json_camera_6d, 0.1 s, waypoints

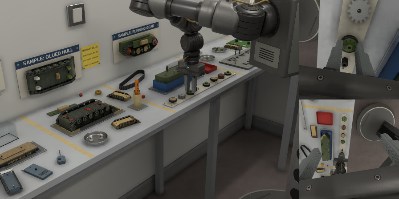R 429 -587 1697, 2 91 42, 92 16 -37, 110. L 176 -46 1680, 2 91 42, -74 -27 62, 23. Base. Camera 694, -2 -91 -42
{"right": {"position": [0.429, -0.587, 1.697], "rotation": [0.398, -0.394, 0.829, 0.917, 0.155, -0.367], "gripper": 0.110}, "left": {"position": [0.176, -0.046, 1.680], "rotation": [-0.672, 0.319, -0.668, -0.740, -0.269, 0.616], "gripper": 0.023}, "base": [0.000, 0.000, 0.000]}

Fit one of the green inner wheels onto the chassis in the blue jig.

{"right": {"position": [0.429, -0.587, 1.697], "rotation": [0.394, -0.396, 0.829, 0.919, 0.153, -0.364], "gripper": 0.110}, "left": {"position": [0.176, -0.045, 1.680], "rotation": [-0.671, 0.322, -0.668, -0.741, -0.270, 0.615], "gripper": 0.009}, "base": [0.000, 0.000, 0.000]}
